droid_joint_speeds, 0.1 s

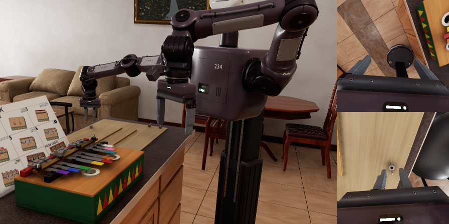R joints 81 73 -130 20 -66 44 -4, 266 -794 65, 0 0 -100, 79 -62 0, 32. L joints 144 31 -132 104 -71 41 152, 476 185 311, 0 0 -100, 0 -100 0, 110. Torso joints 819. Base. Camera 1019 810 548, -62 -75 -24, -78 63 5

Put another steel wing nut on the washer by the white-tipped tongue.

[-0.43, -0.02, 0.13, 0.05, 0.41, 0.15, 0.41, 0.71, 0.00, 0.00, 0.00, 0.01, 0.00, 0.00, 0.00, 0.00, 0.000, 0.000, 0.000, 0.00]
